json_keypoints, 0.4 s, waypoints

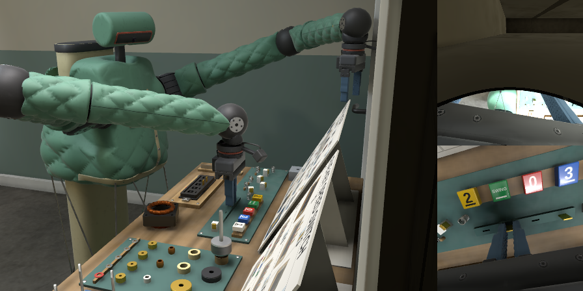R 712 -303 25, 0 0 -100, 23 -97 1, 11. L 881 125 246, 0 0 -100, 0 -100 0, 110. Camera 1260 -1222 491, -51 81 -29, 85 53 -1
{"right": {"points": [711.3, -302.3, 145.0, 708.3, -287.6, 24.9, 715.4, -318.0, 25.1]}, "left": {"points": [881.0, 124.2, 366.4, 880.9, 59.5, 246.2, 880.8, 189.5, 246.6]}}

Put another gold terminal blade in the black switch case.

{"right": {"points": [709.0, -302.7, 173.6, 705.7, -288.5, 53.7, 712.1, -316.0, 53.6]}, "left": {"points": [881.2, 124.0, 366.3, 881.0, 59.5, 246.0, 880.9, 189.5, 246.5]}}
